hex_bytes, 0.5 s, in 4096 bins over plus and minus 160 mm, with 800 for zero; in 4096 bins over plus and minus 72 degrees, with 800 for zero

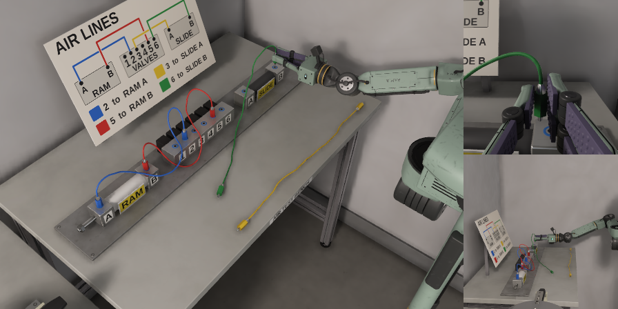R 153 946 1334, -81 2 59, 59 2 81, 13. Base. Camera 1879, 0 72 69, 100 0 0

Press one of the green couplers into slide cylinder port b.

7DA85583F7D98117F5FF4800800800
